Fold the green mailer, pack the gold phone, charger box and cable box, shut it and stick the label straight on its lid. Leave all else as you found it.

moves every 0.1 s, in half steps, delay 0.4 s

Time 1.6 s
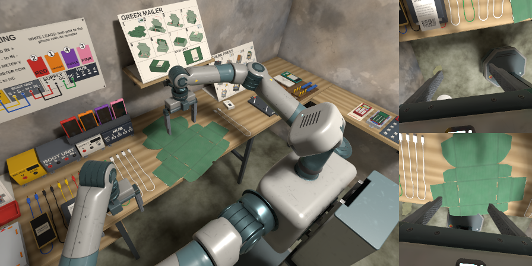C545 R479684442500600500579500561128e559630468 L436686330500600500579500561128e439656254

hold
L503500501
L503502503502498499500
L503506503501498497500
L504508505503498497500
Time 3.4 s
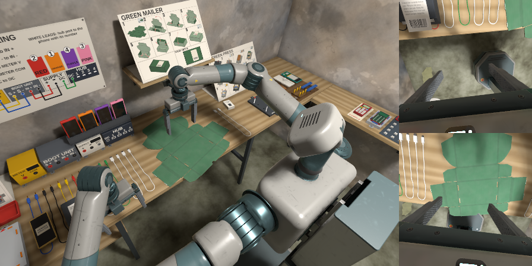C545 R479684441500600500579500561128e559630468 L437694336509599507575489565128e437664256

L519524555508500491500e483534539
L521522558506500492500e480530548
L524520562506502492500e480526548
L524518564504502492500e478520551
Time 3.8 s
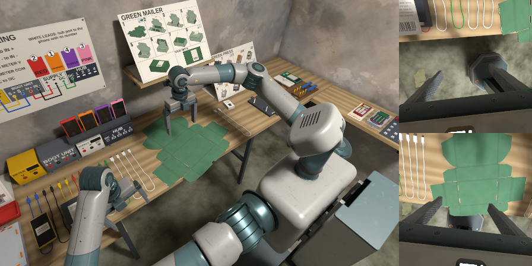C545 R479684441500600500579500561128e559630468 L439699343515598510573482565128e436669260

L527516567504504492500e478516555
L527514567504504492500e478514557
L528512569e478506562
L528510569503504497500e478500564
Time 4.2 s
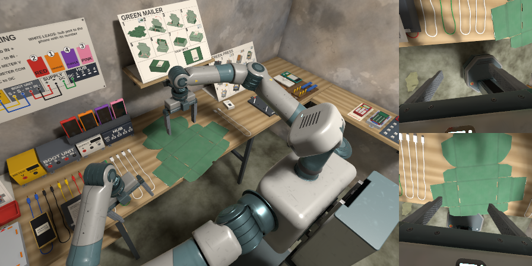C545 R479684441500600500579500561128e559630468 L442703352520597514572476565128e433674267

L530506568501504497500e478492562
L529504566500506500500e477486568
L528502562498506501500e478480564
L528500560499506503500e480474563
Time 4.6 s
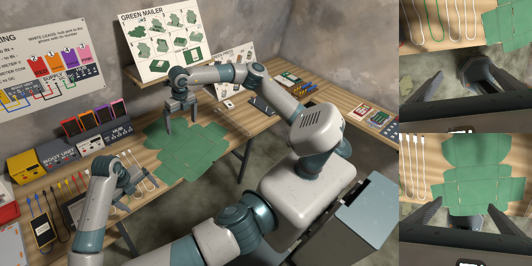C545 R479684441500600500579500561128e559630468 L446706363524596515573472563128e429676276

L526498557497504503500e482474562
L524498555497504505500e484470562
L523496552496504508500e485464559
L519496546497504509500e488458561
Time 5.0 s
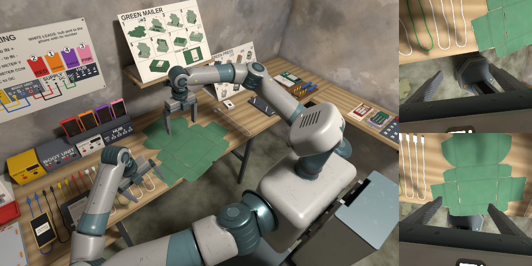C545 R479684441500600500579500561128e559630468 L449707373526596514574471561128e425674287

L518494543495504510500e489454558
L514494538495502510500e492454553
Re497502499 L511492534495502510500e494448548
Re497500499 L505494530495502512500e497448543
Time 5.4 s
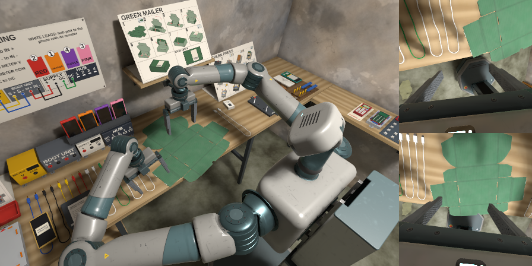C545 R479684441500600500579500561128e559629468 L454707383524597511576475559128e423669297

Re497502499 L504494526495500512500e498448540
L501492523495500512500e499452538
L500492519495500512500e501448531
L497490516495500512500e503448529
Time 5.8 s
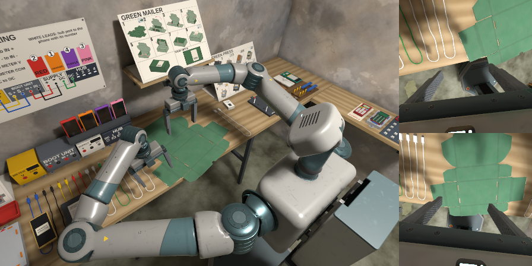C545 R479684442500600500579500561128e559630468 L456707390519598507579481559128e421661306

L496492514495498512500e503452524
L493490511495498512500e504460526
L492492509497498511500e505464522
L494492506497498509500e504470520
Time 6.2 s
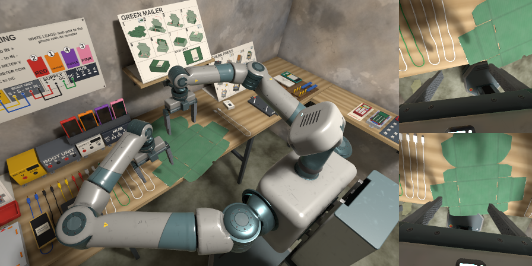C545 R479684442500600500579500561128e559629468 L456706394512599504580488559128e421652312

L494492506499498509500e505470515
L495492504498498507500e504476513
L497494503498498507500e504478511
L497494503
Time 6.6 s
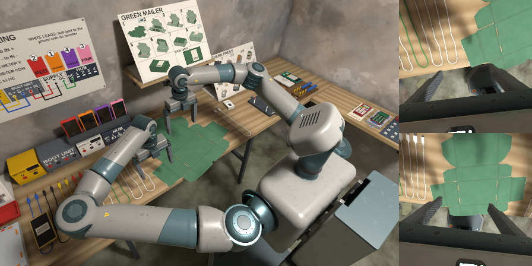C545 R479684441500600500579500561128e559629467 L454705396506600502580494560128e422645315

hold
L500496500
hold
hold
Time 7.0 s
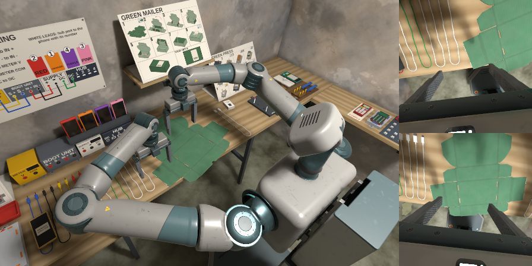C545 R479684441500600500579500561128e559629468 L453704397501600500579499561128e422641317

hold
hold
hold
L504496499
L506496500
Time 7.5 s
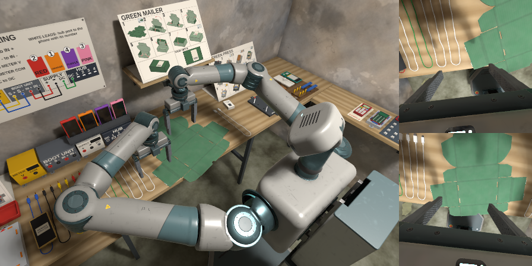C545 R479684441500600500579500561128e559629468 L453704397500600500579500561128e422639318

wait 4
R517516533500496500500 L491514538500492500500
R531534566500492500491 L481532579500482500479e505510576
R543550596500490500500 L473548613498476501500e509512602
R548556606500490500473 L471554627499474503460
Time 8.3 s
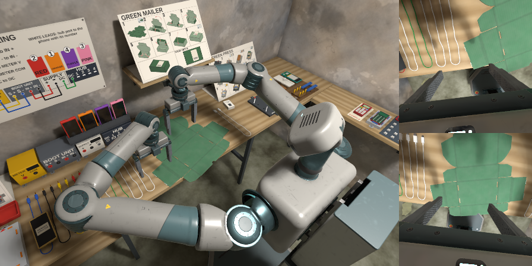C545 R479684441500600500579500561128e559629468 L453704397500600500579500561128e422639318

R548556606500488500500 L470554629501474504460
R549556602500488500460 L470552618503474503460
R547554603500488500460 L479536586503482501460
R548556604501488502460 L488520548503490501460
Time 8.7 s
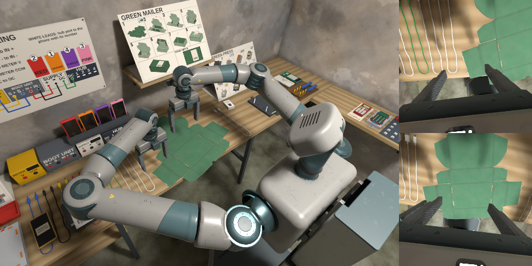C545 R483690452500600500577500564128e564633472 L450709409501600499573500568092e423640327

R548556604501488502476 L497506518503496501473
R548556604503488501460 L501500504
R547556603502490499460
R548556604502490499460
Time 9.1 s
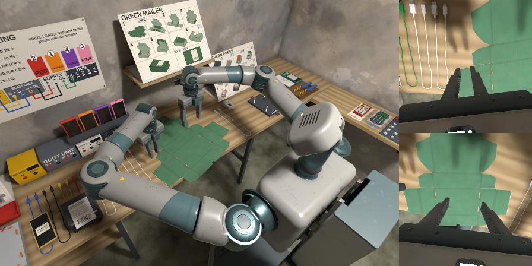C545 R491699469500600499572500569088e574640479 L445717427500600499564501577012e426644343

R548556604500490500466
R544552599500488500500
R533538571
R518520538
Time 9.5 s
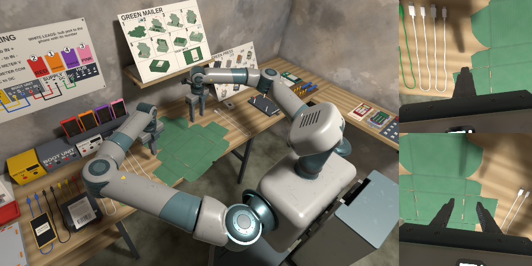C545 R498709486500600500568500574048e583646485 L445717428500600500563500577000e426645345

hold
R503500501503500501482
R502498499
hold
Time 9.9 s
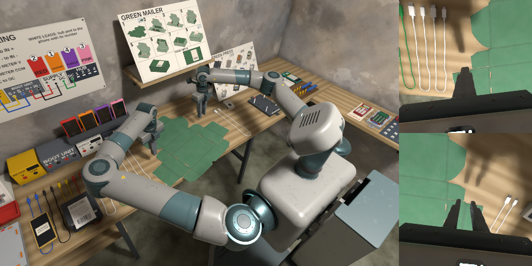C545 R504717501500600499563501577027e589651487 L445717428500600500563500577000e426645345

hold
hold
R501498497500500500492
hold
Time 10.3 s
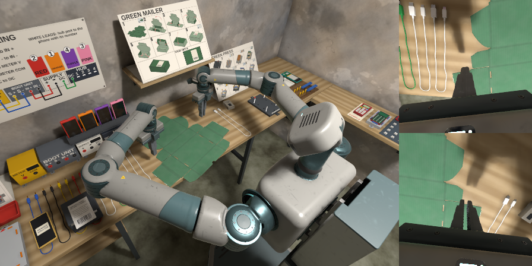C545 R505717502500600500563500577008e589652488 L445717428500600500563500577000e426645345

hold
R504498499
hold
hold
hold
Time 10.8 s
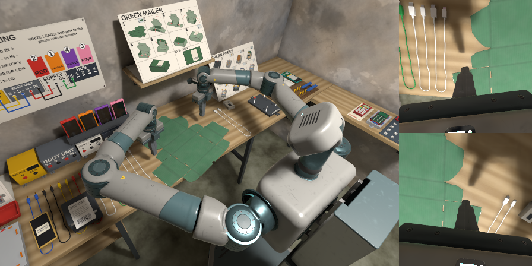C545 R505717502500600500563500577000e589652488 L445717428500600500563500578000e426645345

hold
R501496497
hold
R503496497
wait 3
R504542505 L504542505
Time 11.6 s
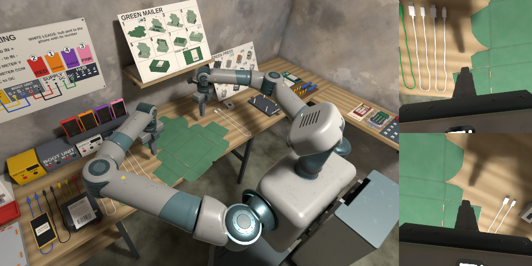C545 R505717501500600500563500577000e590652488 L445717428500600500563500577000e426645345

R504584511 L506584511e502542520
R506606511 L505606509e503550522
R502596508 L502594508e502546520
R502562499 L503562503
R500534494 L507534502
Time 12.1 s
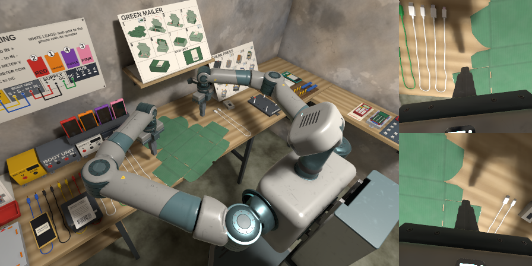C545 R505718501500600500563500577000e590652488 L445718428500600500563500578000e426645345

R493516485 L513516508
R488506481 L516504516
R488500483 L516500516
R496498489 L510500512500502500500
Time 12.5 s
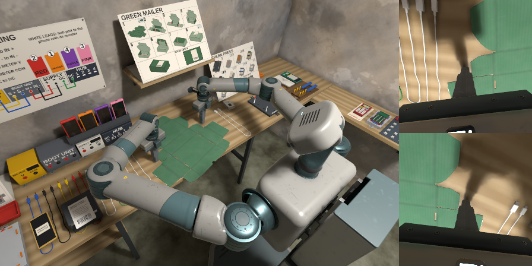C545 R505734503500600500563500577000e590660488 L445734430500600500563500578000e427652348

R509498489500508500500 L506500525500510500500
R526498490498516501500 L505500542502518499500
R539498490498522501500 L503500556502524499500
R545498490497524503500 L505500563503526497500
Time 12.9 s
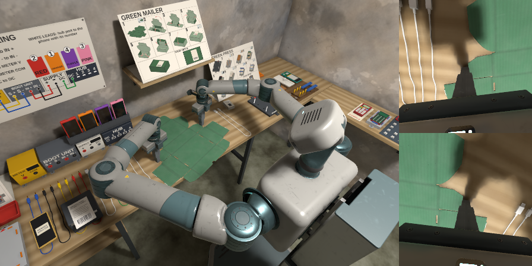C545 R504736502500600500563500577000e588661487 L447736431500600500563500578000e427654350

R547498489497526503500 L507500567505528496500
R544496488497524503500 L508498565505526496500
R530488488496518501500 L510490551506520498500
R513476488 L513478534
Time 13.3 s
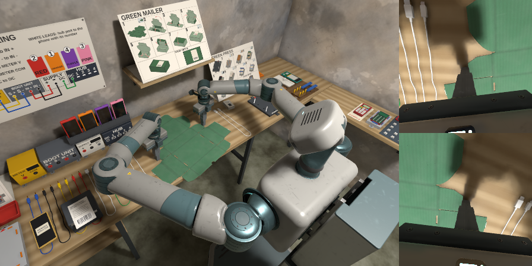C545 R508736501501600502569498572000e592661488 L446736435499600498568503573000e429654355

R498466486 L515466520
R488458483 L519458515
R483458480 L523458514
R481464479 L526462515
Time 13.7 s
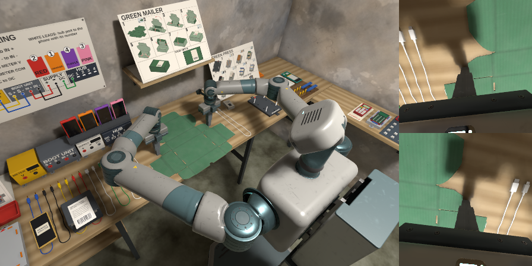C545 R516736501501600502578498562000e600661491 L445736444499600498578502563000e433655362

R481476481 L523474514
Le507492510
Re493506498
R493502490
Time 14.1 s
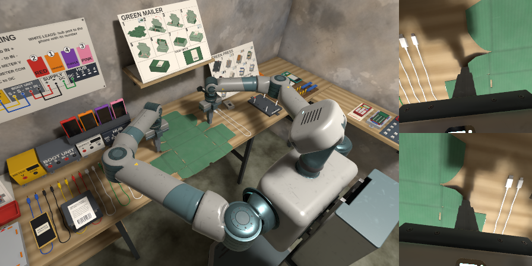C545 R516730500502600502579498561000e600658491 L446730446498600498579502562000e433652363

hold
hold
R512506505 L493506490
R526510517495500506500 L478510478
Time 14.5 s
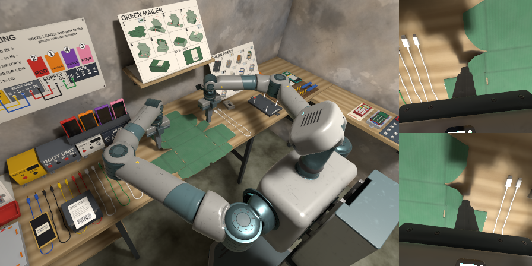C545 R515727499502600501579498561000e599657490 L447727447498600499579502562000e434650364

R529532518488500514500 L476530476
R523546514483500524500 L482544483
R511546503484500522500 L498544494
R499534498 L508534504
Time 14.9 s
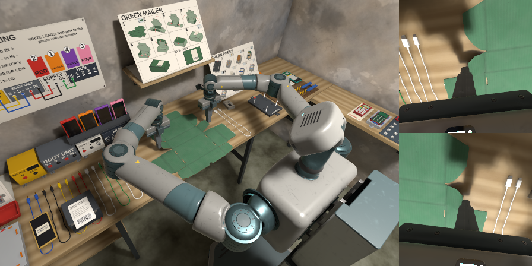C545 R515726499501600501579498561000e599656490 L447727447499600499579502561000e434649364

R488516489 L510518505
R483504485497500505500
R484494484490500514500
R487490485481500525500
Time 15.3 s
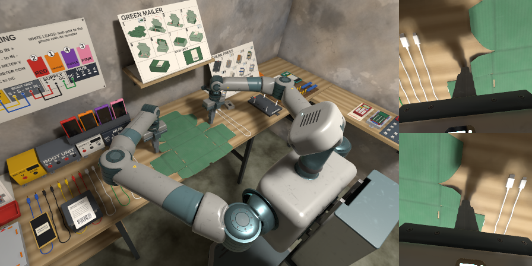C545 R518733501492599494579510561000e608662492 L444733444500600500579500561000e432653361

R488488487473500534500
R488488487472500536500
R483482486479500528500
R479476481
